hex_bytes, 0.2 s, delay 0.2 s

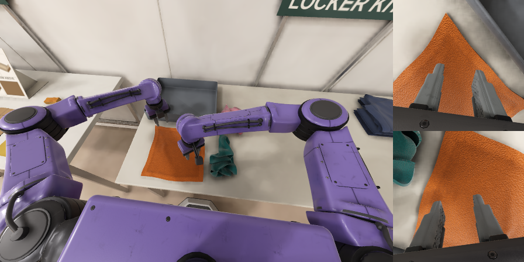R -20 559 238, 0 100 0, -87 0 -50, 41. L -182 559 420, -1 100 0, 87 1 50, 40. Base. Head 7 57. Camera 1483, 0 84 54, 100 0 0

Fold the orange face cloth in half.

8388F684F8047FE91390B7A58A785E8007FF90A923800800800800800
